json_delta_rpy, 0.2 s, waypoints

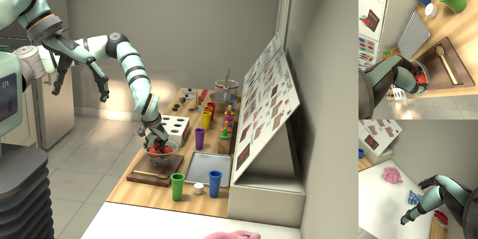R 480 -290 463, 0 0 -100, 100 0 0, 81, tips 13 -10 103, 18 89 104, 3 90 105. L 491 234 108, -49 26 -83, -82 -46 34, 16, tips 13 -19 105, 13 -60 106, 5 -37 63. Base. Camera 795 -970 697, -16 92 -36, 98 18 3

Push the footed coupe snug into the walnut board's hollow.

{"right": {"position": {"x": 0.1, "y": 0.0, "z": -0.1}, "rotation": {"roll": 0.0, "pitch": 0.1, "yaw": 0.0}}, "left": {"position": {"x": -16.5, "y": -12.6, "z": -5.3}, "rotation": {"roll": -0.2, "pitch": 0.4, "yaw": 0.5}, "thumb": {"thumb_x": 0.3, "thumb_y": 0.6, "thumb_z": -0.1}, "index": {"index_x": -0.1, "index_y": 0.4, "index_z": -0.1}, "middle": {"middle_x": 0.0, "middle_y": -0.1, "middle_z": 0.4}}, "base": {"forward": 0.0, "left": -0.7, "turn_left": 0.0}}
